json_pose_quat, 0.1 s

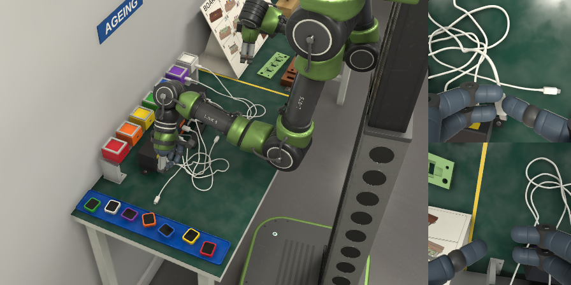R 338 -288 156, 8 2 -100, -15 99 0, 23, tips 0 -21 129, 12 19 130, -12 19 130. L 446 178 92, -7 -13 -99, 13 98 -14, 1, tips 0 11 130, 12 -6 129, -12 -10 131. Base. Camera 36 1174 1292, 19 -67 -72, -96 -27 0
{"right": {"position": [0.338, -0.288, 0.156], "rotation": [0.039, -0.076, 0.996, 0.005], "gripper": 0.023, "thumb": [0.000, -0.021, 0.129], "index": [0.012, 0.019, 0.130], "middle": [-0.012, 0.019, 0.130]}, "left": {"position": [0.446, 0.178, 0.092], "rotation": [0.033, -0.065, -0.995, 0.067], "gripper": 0.001, "thumb": [0.000, 0.011, 0.130], "index": [0.012, -0.006, 0.129], "middle": [-0.012, -0.010, 0.131]}, "base": [0.000, 0.000, 0.000]}

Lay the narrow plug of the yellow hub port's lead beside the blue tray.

{"right": {"position": [0.338, -0.288, 0.157]}, "left": {"position": [0.409, 0.211, 0.071], "rotation": [0.038, -0.040, -0.993, 0.101], "gripper": 0.000, "thumb": [0.000, 0.009, 0.129], "index": [0.012, -0.005, 0.129], "middle": [-0.012, -0.004, 0.127]}}
